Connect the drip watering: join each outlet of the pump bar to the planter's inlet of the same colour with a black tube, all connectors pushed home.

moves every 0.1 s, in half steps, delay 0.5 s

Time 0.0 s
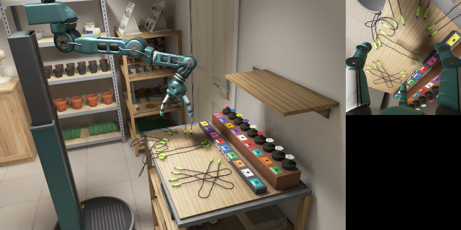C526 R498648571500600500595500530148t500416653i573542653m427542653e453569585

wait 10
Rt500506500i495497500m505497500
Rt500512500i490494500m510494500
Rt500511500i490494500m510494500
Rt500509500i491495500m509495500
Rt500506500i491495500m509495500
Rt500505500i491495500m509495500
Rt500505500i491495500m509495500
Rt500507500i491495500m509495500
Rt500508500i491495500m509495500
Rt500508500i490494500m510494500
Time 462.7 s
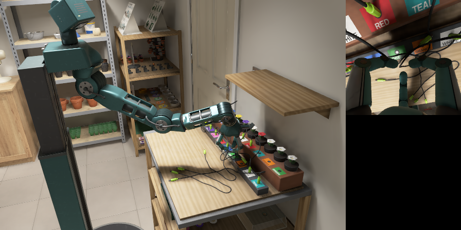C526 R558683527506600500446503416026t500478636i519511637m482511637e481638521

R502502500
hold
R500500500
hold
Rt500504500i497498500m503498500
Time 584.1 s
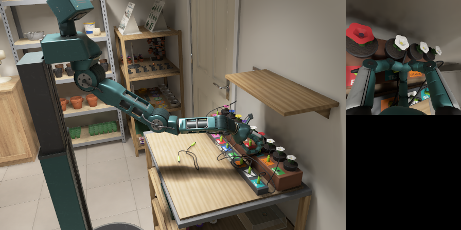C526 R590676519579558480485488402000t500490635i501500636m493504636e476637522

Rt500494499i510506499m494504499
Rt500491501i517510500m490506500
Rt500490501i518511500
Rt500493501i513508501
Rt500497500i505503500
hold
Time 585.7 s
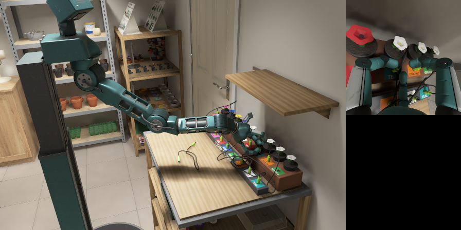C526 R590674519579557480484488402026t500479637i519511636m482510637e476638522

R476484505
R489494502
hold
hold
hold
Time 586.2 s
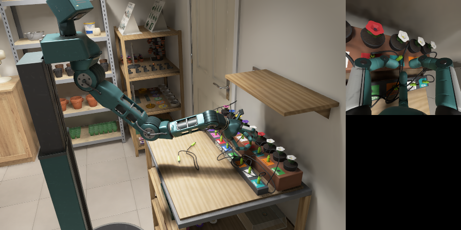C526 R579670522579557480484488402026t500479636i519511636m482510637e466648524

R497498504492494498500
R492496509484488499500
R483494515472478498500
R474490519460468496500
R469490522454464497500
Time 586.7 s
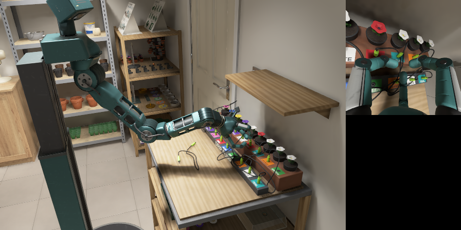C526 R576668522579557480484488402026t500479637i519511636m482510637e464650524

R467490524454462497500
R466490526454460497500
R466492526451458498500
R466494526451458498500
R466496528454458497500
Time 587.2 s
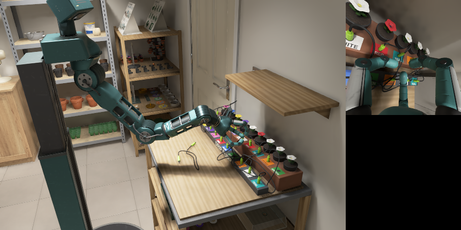C526 R571666526585551483503464407026t500479637i519511636m482510637e462652526

R466498528454458497500
R466498528454458497500
R468502528456458497500
R470506529456456497500
R470508529455456499500
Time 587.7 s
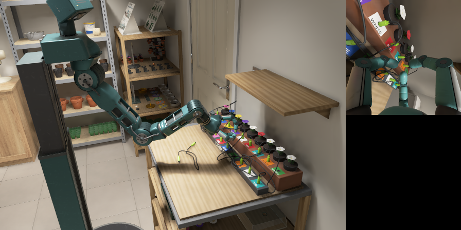C526 R563664532590543494529430435026t500479637i519511636m482510637e458656528

R467508530457456500500
R467510530457454500500
R470512529457454500500
R469514531457454500500
R469514531459452502500
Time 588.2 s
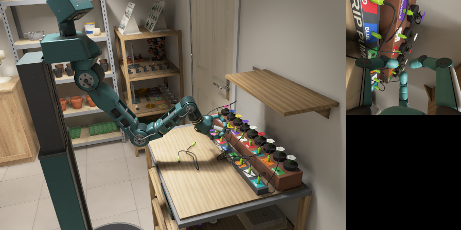C526 R553664541589542515544411491026t500479637i519511636m482510637e453659531

R469514531459452502500
R472514529459452502500
R472518529460452504500
R472518529460450506500
R472518529462450507500
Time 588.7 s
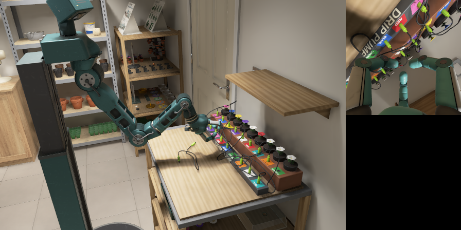C526 R544668550579552533535418545026t500479637i519511636m482510637e451660534

R472518529462450507500
R472520527462450509500
R471520525464450509500
R472522525463450511500
R472522527463450511500
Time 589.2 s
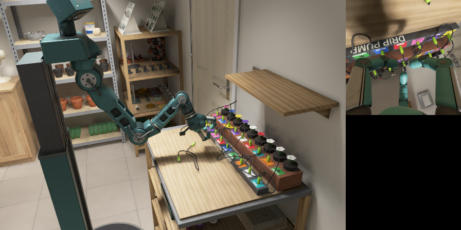C526 R535672558558569542507443582026t500479637i519511636m482510637e450661538

R472520525465450511500
R473522523465450511500
R473524523465448513500
R473524523467450514500
R475520522467452514500
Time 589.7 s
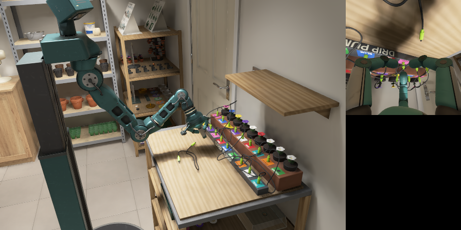C526 R528678564535586538473471592026t500479637i519511636m482510637e450660544

R478518518469456512500
R485514511478466510500
R491508506486478507500
R496502501493490503500
hold
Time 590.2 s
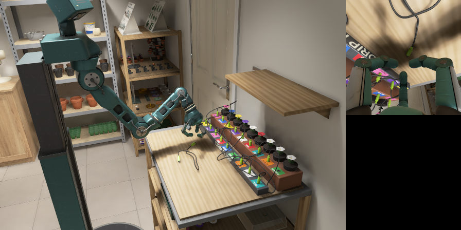C526 R519685571508599515431495572026t500479637i519511636m482510637e449659550

hold
hold
R496510499500504500500
R495520497500508500500
R491534494502514500500
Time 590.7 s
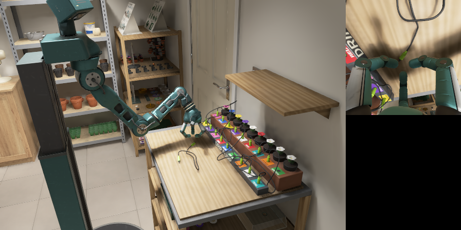C526 R516688572500600500416500554026t500479637i519511636m482510637e448658554

R487544491502518500500
R488546489500516500500
R491540492500512500500
R495530497500508500500
R498522500
R500514500
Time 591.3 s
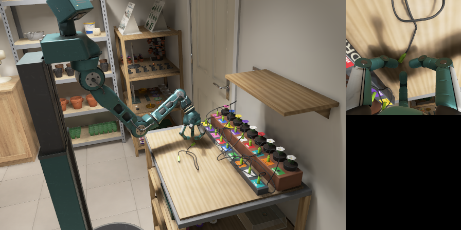C526 R515692572500600500420500559026t500479637i519511636m482510637e447659553

R500508500
R500506500
Ri499500500m499500500
hold
hold
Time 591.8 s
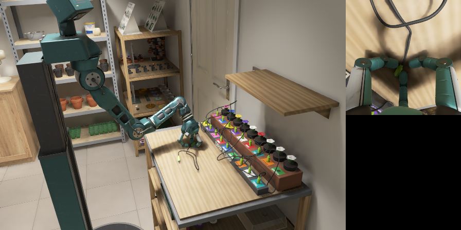C526 R512702570500600500426500567026t500479637i519511636m482510637e444662551

Rt500504500i496498500m504498500
hold
Rt500504500
Rt500504500i496498500m504498500
Rm504498501
Rt500503501i496498501
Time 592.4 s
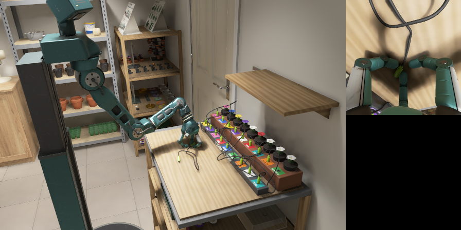C526 R512702570500600500426500567026t500479636i519511636m482510636e443662551

Rt500498500i496498500m504498500
Ri496498500m499500500
Ri496498500
Ri496498500
Ri496498501
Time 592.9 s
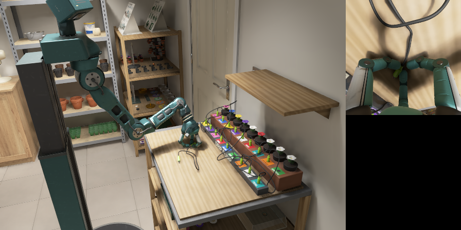C526 R513702570500600501426500567015t500484636i514508636m486508636e443662551

Ri496498501
Ri496498501
Ri496498500
Rt500502500i499499499m502499499
Rt500504498i496498496m505497497
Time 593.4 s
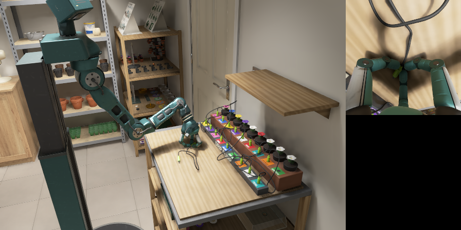C526 R512702570500600501426500567013t500482636i509505636m486508636e443662551

Rt500507497i494496495m508495495
Ri493496495m508495495
hold
Rt500505498m505497497
Rt500506498
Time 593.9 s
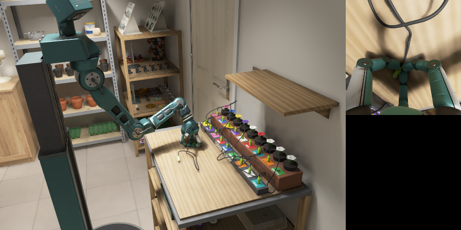C526 R512702570500600501426500567010t500483636i506503635m486508636e443662551

Rm505497497
Ri494496495
hold
R498498502
R500488502
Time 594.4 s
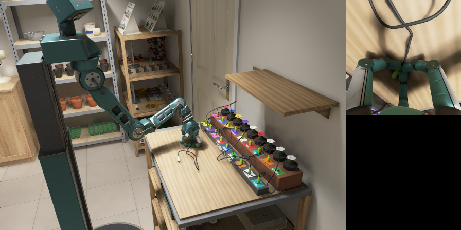C526 R513702570500600500426500567004t500485635i504502634m491505633e443662551

R500476502t500505498i494497496m504498498
R502464500502502498500t500504498i495497497
R505458497507506495500
R510460492516516493500t500505498m504498498
R515466487527526487500
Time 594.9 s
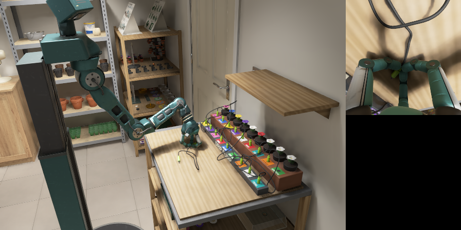C526 R512702570500600500426500567004t500485635i504502635m491505634e443662551

R520472484536534483500
R520474480540540482500
R523472478544542482500
R523474478544542482500
R523476478544540484500
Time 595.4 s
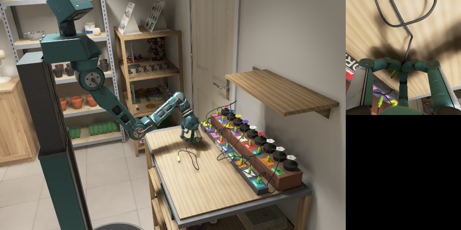C526 R514692569505599509432497573004t500485636i504503636m491505635e445661551

R523476478546540485500
R523474476546540487500
R521476476545540489500
R521478478547540491500
R521478478548540493500
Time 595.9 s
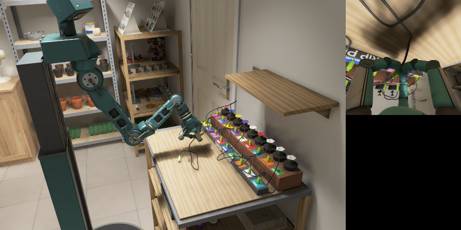C526 R521685565531586540460473588004t500485636i504503636m491505635e442664542

R521478478550538494500
R519478477552538496500
R519478477551536498500
R519482477551534498500
R521482476553534501500
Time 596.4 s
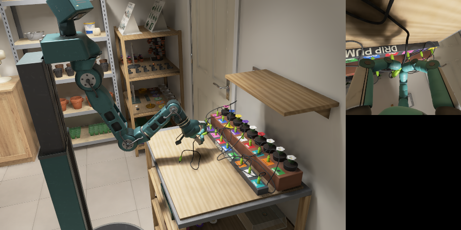C526 R528677559558560556488439578004t500485636i504503636m491505635e437667535

R521482478555532503500
R521484478555530503500
R521486478554530505500
R521486478556528505500
R523488478558526508500
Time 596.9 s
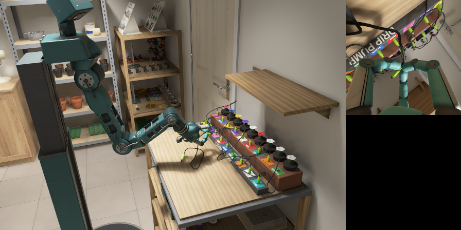C526 R534671553578531554508409540004t500485636i504503636m491505635e432668531

R525492477558526508500
R525492477558524508500
R525496477557522510500
R529498477557522510500
R533500478557522510500
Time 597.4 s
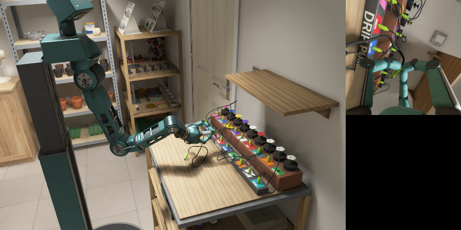C526 R539666547590511542516402492004t500485636i504503636m491505635e430669529

R533504478557520510500
R537510477557520512500
R544516476557522512500
R546522477555522511500
R543530478549520510500
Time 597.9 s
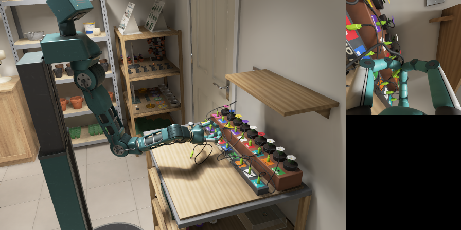C526 R548664540598501521515427434004t500485636i504503636m491505635e431669527

R532534482535516507500
R519538487521512506500
R507534493509506504500
R502522498504502501500
R500512500
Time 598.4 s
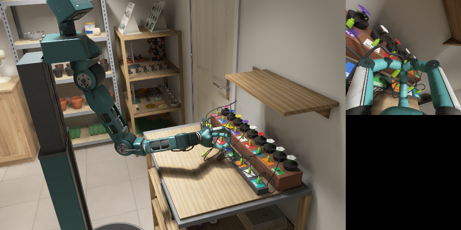C526 R558668533600504504505468405004t500485636i504503636m491505635e437667526

hold
hold
hold
hold
hold
